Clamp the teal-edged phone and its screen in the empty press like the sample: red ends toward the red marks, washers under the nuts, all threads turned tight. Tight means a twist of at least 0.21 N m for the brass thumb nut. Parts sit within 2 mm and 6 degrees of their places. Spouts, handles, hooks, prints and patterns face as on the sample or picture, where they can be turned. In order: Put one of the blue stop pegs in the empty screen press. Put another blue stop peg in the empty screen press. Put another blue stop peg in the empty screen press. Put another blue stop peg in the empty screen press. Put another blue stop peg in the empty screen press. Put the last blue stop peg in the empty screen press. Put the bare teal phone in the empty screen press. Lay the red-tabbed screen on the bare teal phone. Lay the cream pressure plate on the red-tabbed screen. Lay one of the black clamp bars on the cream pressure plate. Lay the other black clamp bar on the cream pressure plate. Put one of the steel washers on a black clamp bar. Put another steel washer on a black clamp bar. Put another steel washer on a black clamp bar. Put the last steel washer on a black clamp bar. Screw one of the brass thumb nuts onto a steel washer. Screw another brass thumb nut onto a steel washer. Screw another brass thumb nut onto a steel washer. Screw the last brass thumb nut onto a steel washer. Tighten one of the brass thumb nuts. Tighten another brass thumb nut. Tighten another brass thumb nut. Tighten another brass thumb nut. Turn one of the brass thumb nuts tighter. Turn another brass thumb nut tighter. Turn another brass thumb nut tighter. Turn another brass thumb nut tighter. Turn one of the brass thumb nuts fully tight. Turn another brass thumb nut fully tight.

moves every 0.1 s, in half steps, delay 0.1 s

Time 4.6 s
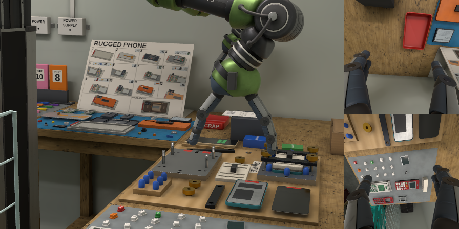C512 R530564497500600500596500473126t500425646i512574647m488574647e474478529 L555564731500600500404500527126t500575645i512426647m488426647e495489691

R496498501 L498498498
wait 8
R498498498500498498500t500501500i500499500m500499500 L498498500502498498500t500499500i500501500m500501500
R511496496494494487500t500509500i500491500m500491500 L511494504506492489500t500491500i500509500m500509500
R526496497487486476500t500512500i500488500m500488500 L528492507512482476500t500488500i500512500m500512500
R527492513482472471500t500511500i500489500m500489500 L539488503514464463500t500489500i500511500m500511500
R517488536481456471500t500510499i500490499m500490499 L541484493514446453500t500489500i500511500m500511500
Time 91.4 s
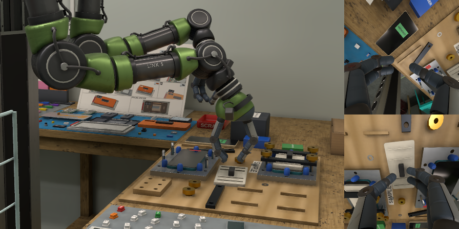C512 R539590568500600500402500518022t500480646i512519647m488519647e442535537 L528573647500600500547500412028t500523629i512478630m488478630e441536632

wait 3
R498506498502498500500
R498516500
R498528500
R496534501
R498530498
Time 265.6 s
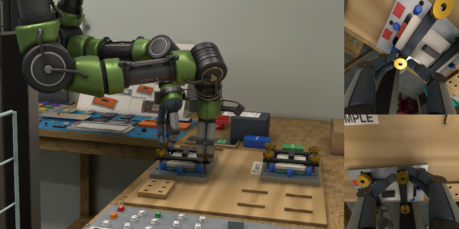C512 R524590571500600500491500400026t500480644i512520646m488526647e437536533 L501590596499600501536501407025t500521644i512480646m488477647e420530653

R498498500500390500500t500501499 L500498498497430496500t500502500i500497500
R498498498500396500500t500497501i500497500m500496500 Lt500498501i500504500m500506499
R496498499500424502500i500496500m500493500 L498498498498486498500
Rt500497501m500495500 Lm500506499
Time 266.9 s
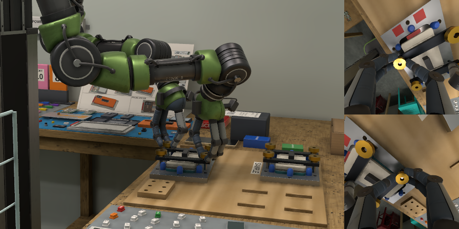C512 R524590571499600500561500420017t500482644i512513645m488517646e451532536 L501590596500600500568500427016t500515644i512484646m488480646e419528660

R500498498500564500500 L498498498500564500500
R500498500500586500500i500490496 L498498498500586500500
R500498500502596500500 L498498498500596500500t500485494
R500496500502600500500 L498498498500600500500t500486494i500510496m500512496
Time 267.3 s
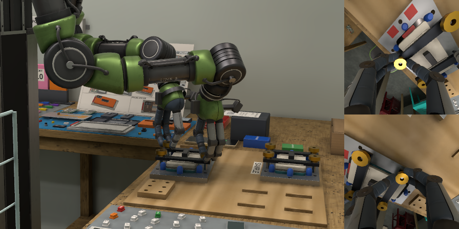C512 R524590571499600500536500407017t500481644i512513645m488517646e446534535 L501590596500600500546500411017t500517644i512485646m488481646e419529655

R500496500502596498500t500516494i500488496m500484494 L498498498498596500500
R500496500500568498500t500519492i500487494m500482493 L498498498498570498500t500485494i500511496m500513495
Rt500521491i500485494m500480492 Lt500486494i500510496
Lt500485494i500512496
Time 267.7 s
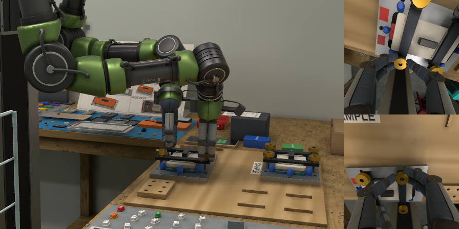C512 R524590571499600500484500401017t500482644i512513646m488517646e437536533 L501590596500600500494500400017t500517644i512484646m488481646e423531649

R498498502502504500500t500520491 L498498500500504500500t500483493i500513495m500515495
Lt500481491i500515494m500517494
Lt500480490i500516493m500518493
hold
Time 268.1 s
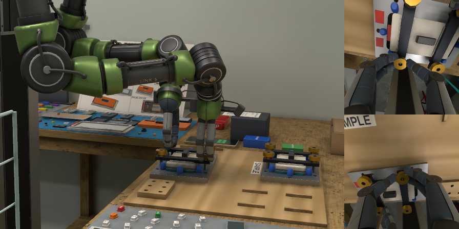C512 R524590571500600501478500402016t500482644i512513646m488518646e436536533 L501590596500600500488500401016t500517644i512484646m488481646e424532648

Lt500480491
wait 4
L498498502
hold
hold
L496498503500498500500t500485494i500512496m500514495
L496498503500486500500t500495498i500504499m500505499
L496500503500448500500t500501500i500499500m500499500
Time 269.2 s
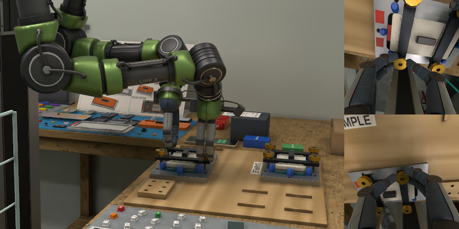C512 R524590571500600501478501402016t500482644i512513646m488517646e436536533 L501590596500600500490500401016t500517644i512485646m488481646e424532648

L496500503500406500500t500502500i500498500m500498500
L498500502500384500500t500502500i500497500m500498500
L498500502500382498500i500498500
L502498500497402496500t500502501i500499501m500504500
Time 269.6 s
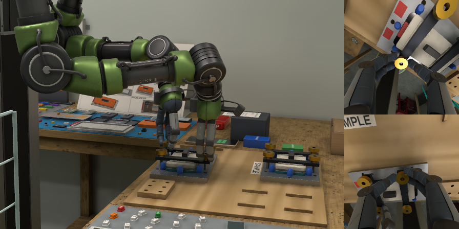C512 R524590571500600501478501402016t500482644i512513646m488517646e436536533 L500590596499600501539501408023t500521645i512482646m488479646e419529653

L502498500497440496500t500502501i500499501
hold
Lt500497499i500502499m500502499
Lt500487496i500510497m500510497
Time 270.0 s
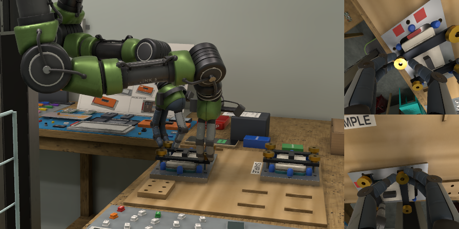C512 R524590571500600501478501402016t500482644i512513646m488517646e436536533 L501590596500600500568500427025t500523646i512481647m488480647e419528659

L498498498500498500500t500478491i500516494m500517494
Lt500475489i500517493m500519492
Li500518493m500519492
Lt500480492i500518493m500520492
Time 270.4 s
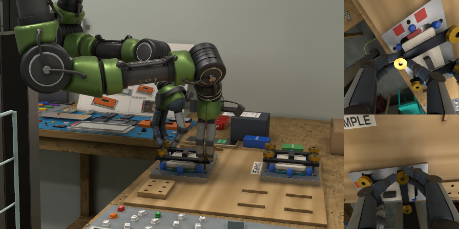C512 R524590571500600501478501402016t500482644i512513646m488518646e436536533 L501590596500600500569500427017t500517644i512484646m488482646e419528660

Lt500481492
L498498500500516498500
L498498500500546500500
L498498498500574500500
L498498498500592500500
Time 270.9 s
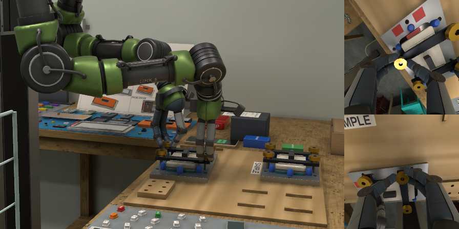C512 R524590571500600501478501402016t500482644i512513646m488517646e436536533 L501590596500600500562500422017t500517644i512485646m488482646e419528658

L498498498498598500500
L498498500498600500500
L496498501498586500500
Rt500519492m500479491 L496498501498558498500
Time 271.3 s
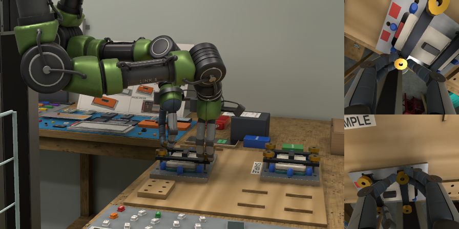C512 R524590571500600501478501402016t500482644i512513646m488517646e436536533 L501590596500600501513501401017t500518644i512485646m488483646e421530651

hold
L498498500
hold
hold
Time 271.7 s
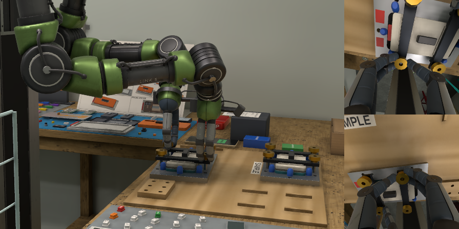C512 R524590571500600501478501402016t500482644i512513646m488517646e436536533 L501590596501600500488500401016t500518644i512485646m488483646e423532648

hold
hold
L496498501500496500500t500489496i500510497m500511497
L496498501500486500500t500499500i500501500m500501500
L498498502500448500500t500501500i500499500m500499500
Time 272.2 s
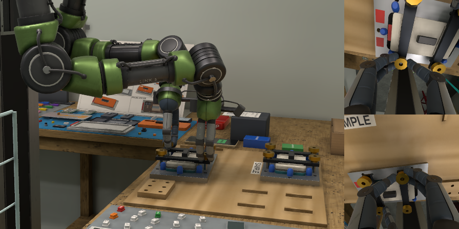C512 R524590571500600501478501402016t500482644i512513646m488517646e436536533 L501590596500600500490500401017t500518644i512485646m488482647e423532648

L498500502500406500500t500502500i500498500m500498500
L498500502500384500500t500503500i500496500m500497500
L498498500500382500500
L502496500498402498500t500501501i500500501m500501500
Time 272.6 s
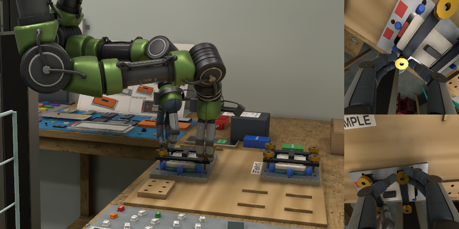C512 R524590571500600501478501402016t500482644i512513646m488517646e436536533 L500590597499600501539501408024t500522645i512482646m488480647e419529653

L502498498497438496500t500492498i500507498m500508498
Lt500483494i500515495m500516495
Lt500476489i500519492m500520492
Lt500477490
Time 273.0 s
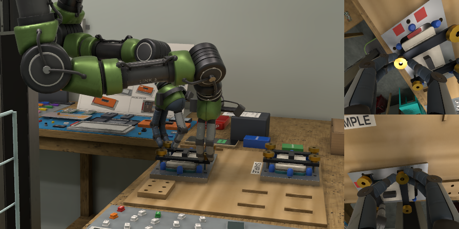C512 R524590571500600501478501402016t500482644i512513646m488517646e436536533 L501590596500600500568500427019t500520644i512484646m488482646e419528659

Lt500482492i500517493m500517493
L500496498500514500500t500488496i500512496m500513496
L498496498500546500500
L498498498500574500500t500486495i500513495m500514495
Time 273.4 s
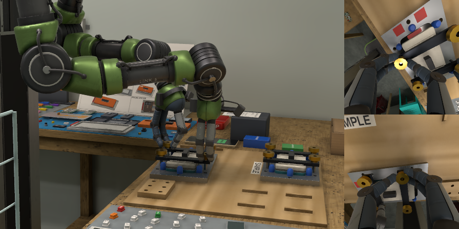C512 R524590571500600501478501402016t500482644i512513646m488517646e436536533 L501590596500600500567500426017t500518644i512485646m488483646e419528659

L498498498500592500500t500483493i500516494m500515494
L498498498498600500500t500480492i500518493m500516494
L498498498498602500500t500481492i500516494
L496498499498588498500t500485494i500512495m500513495
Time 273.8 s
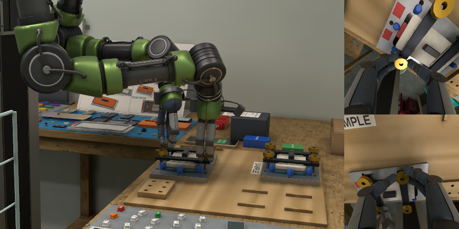C512 R524591571500600501478501402016t500482644i512513646m488517646e436536533 L501590596500600501520501402017t500519644i512486646m488484646e420530653

L496498501498556498500t500483493i500514494m500515494
Lt500480491i500516493m500516493
Lt500479491i500518492m500516493
L500498500
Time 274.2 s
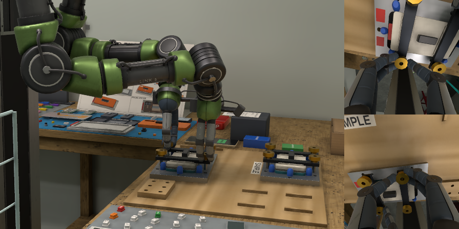C512 R524590571500600501478501402016t500482644i512513646m488517646e436536533 L500590596501600500489500401016t500519644i512485646m488485646e423531649

Lm500515494
Lt500480491
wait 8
L498498500500516500500
L498498500500532500500
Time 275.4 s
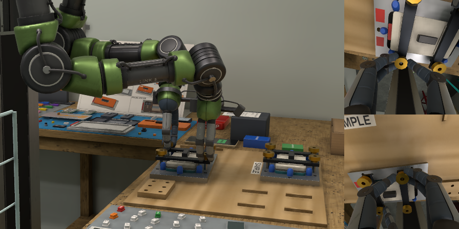C512 R524590571500600501478501402016t500482644i512513646m488517646e436536533 L500590596500600500489500401016t500518644i512485646m488485646e423532648

L498498500500544500500
L500498500500546500500
L500498500500534500500
Li500519492m500513495
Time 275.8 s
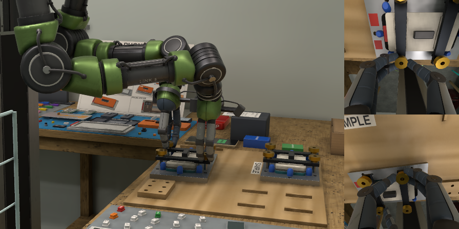C512 R524590571500600501478501402016t500482644i512513646m488517646e436536533 L500590596500600500472500404016t500518644i512485646m488486645e426533647

hold
hold
hold
hold
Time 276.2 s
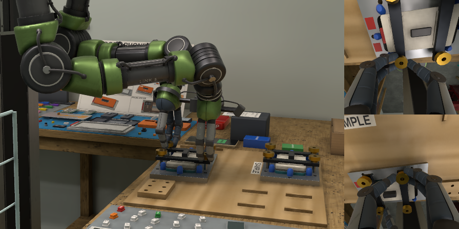C512 R524590571500600501478501402016t500482644i512513646m488517646e436536533 L500590596500600500462500408016t500518644i512484646m488486646e427533646

hold
hold
L500498500500496500500t500486495i500514494m500510496
L500498500500486500500t500496499i500504499m500503499
L500498500500452500500t500501500i500499500m500499500
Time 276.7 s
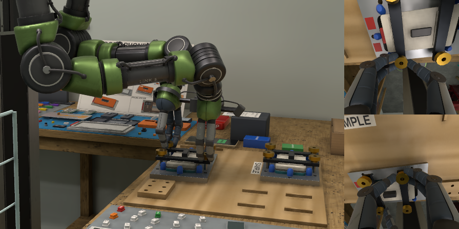C512 R524590571500600501478501402016t500482644i512513646m488517646e436536533 L500590596500600500462500407016t500518644i512485646m488486646e427533646

L502498500500414498500t500502500i500498500m500498500
L500498500500388498500t500503500i500496500m500497500
L500498502500378498500
L498498500498380498500m500499499
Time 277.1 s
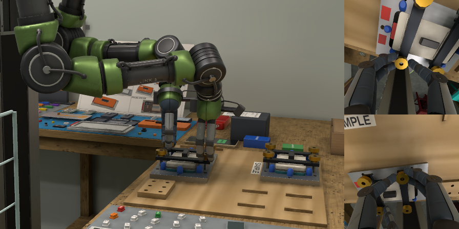C512 R524590571500600501478501402016t500482644i512513646m488517646e436536533 L500590596500600501509501400023t500522644i512482646m488482646e422531650

L500498500498386498500t500502500i500500501m500500501
L500498498498412498500t500498501i500504500m500504500
L500498498497448496500
Lt500499501i500501500m500501500
